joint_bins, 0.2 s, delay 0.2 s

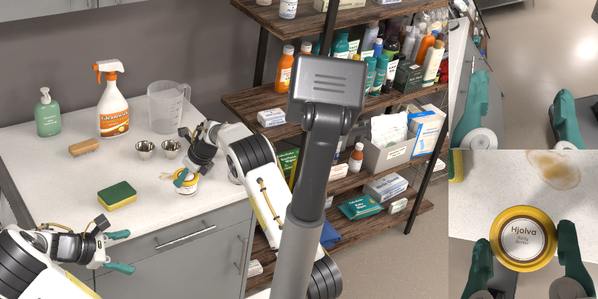R joints -3 50 -20 73 -141 -44 -55, 632 -236 1002, 35 14 -93, 39 -92 0, 71. L joints 59 43 56 120 -146 -57 -151, 386 61 1067, -12 -90 -41, -89 28 -35, 72. Torso joints 716. Camera -468 440 2037, 66 -47 -59, -53 -84 9

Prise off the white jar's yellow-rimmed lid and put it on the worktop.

122 125 135 130 125 124 111 113 109 149 113 94 130 124 145 255 128
